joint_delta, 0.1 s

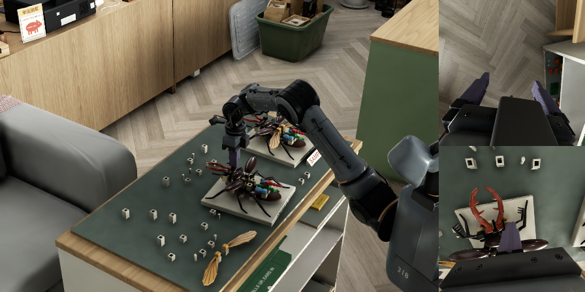R joints 156 36 91 87 37 50 0, 123 -779 942, -1 0 -100, -86 -51 1, 0. L joints 23 -10 -37 90 13 -115 26, 461 -39 706, 0 0 -100, 0 -100 0, 94. Torso joints 245. Base. Camera 1135 634 2110, -47 -70 -54, -84 55 2

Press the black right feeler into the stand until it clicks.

R511487498497507520508500 L501499500501500499501500 B500500500
